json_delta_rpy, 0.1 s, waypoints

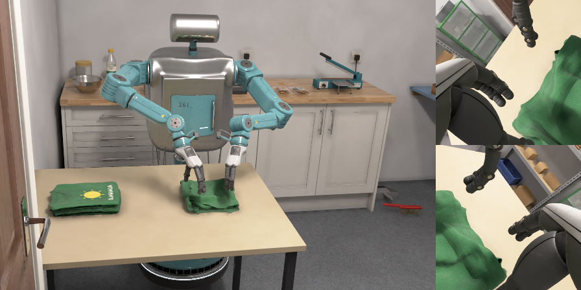R 621 -75 89, 5 2 -100, 94 34 5, 96, tips 16 -12 123, 21 106 124, 4 107 125. L 622 60 88, 4 -1 -100, -93 36 -4, 60, tips 15 -9 124, 21 -84 125, 4 -84 125. Base. Camera 2236 -378 856, -91 22 -35, 21 98 5

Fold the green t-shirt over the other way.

{"right": {"position": {"x": 2.0, "y": -0.4, "z": 0.0}, "rotation": {"roll": -0.3, "pitch": 0.4, "yaw": 0.0}, "thumb": {"thumb_x": -1.0, "thumb_y": 8.0, "thumb_z": 2.0}, "index": {"index_x": 0.0, "index_y": -2.0, "index_z": 1.0}, "middle": {"middle_x": 0.0, "middle_y": -3.0, "middle_z": 0.0}}, "left": {"position": {"x": 2.0, "y": -0.4, "z": 0.0}, "grip": 0.57, "thumb": {"thumb_x": 0.0, "thumb_y": -4.0, "thumb_z": 0.0}, "index": {"index_x": 0.0, "index_y": 3.0, "index_z": 0.0}, "middle": {"middle_x": 0.0, "middle_y": 3.0, "middle_z": 0.0}}, "base": {"forward": -0.2, "left": 0.0, "turn_left": 0.0}}
